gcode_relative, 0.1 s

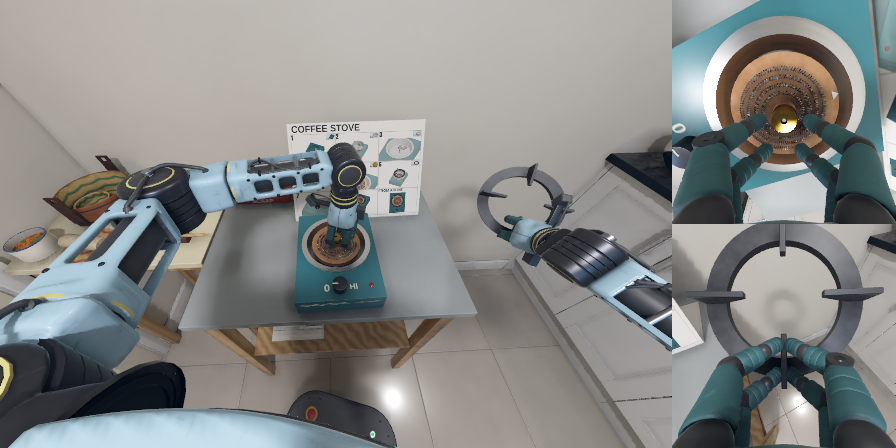R 580 -321 149, 81 -13 -58, -16 -99 0, 0, tips 19 -7 131, 19 7 130, -19 8 130, -19 -7 130. L 490 89 96, 0 0 -100, 100 -8 0, 37, tips 18 27 130, 19 -26 131, -19 -20 131, -19 20 131. Base. Head 14 48. Camera 131 18 560, 65 16 -74, 24 -97 0

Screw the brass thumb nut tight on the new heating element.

T1 G91 G1 X0.0 Y0.0 Z0.0 A0.0 B0.0 C0.0 S0.3
T2 G91 G1 X0.0 Y0.0 Z0.0 A0.0 B0.0 C0.0 S31.6
